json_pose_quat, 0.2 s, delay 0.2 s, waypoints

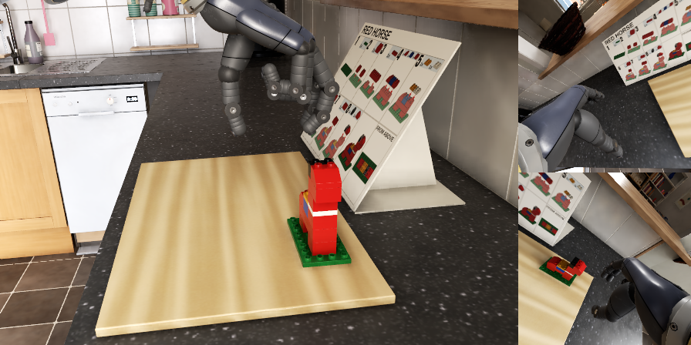R 483 -465 1121, 0 1 -100, 96 -28 0, 58, tips 15 10 124, 24 83 125, 7 83 125, -10 40 66, -21 39 60. L 536 146 1218, 0 0 -100, -100 0 0, 96, tips 15 12 123, 21 -106 124, 4 -106 125, -13 -107 122, -28 -104 102. Base. Camera 286 -906 1253, 35 86 -36, 92 -39 -3
{"right": {"position": [0.483, -0.465, 1.121], "rotation": [0.002, -0.801, -0.599, -0.002], "gripper": 0.058, "thumb": [0.015, 0.010, 0.124], "index": [0.024, 0.083, 0.125], "middle": [0.007, 0.083, 0.125], "ring": [-0.010, 0.040, 0.066], "little": [-0.021, 0.039, 0.060]}, "left": {"position": [0.536, 0.146, 1.218], "rotation": [0.001, 0.707, -0.707, -0.001], "gripper": 0.096, "thumb": [0.015, 0.012, 0.123], "index": [0.021, -0.106, 0.124], "middle": [0.004, -0.106, 0.125], "ring": [-0.013, -0.107, 0.122], "little": [-0.028, -0.104, 0.102]}, "base": [0.000, 0.000, 0.000]}

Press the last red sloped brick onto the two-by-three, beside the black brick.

{"done": true}
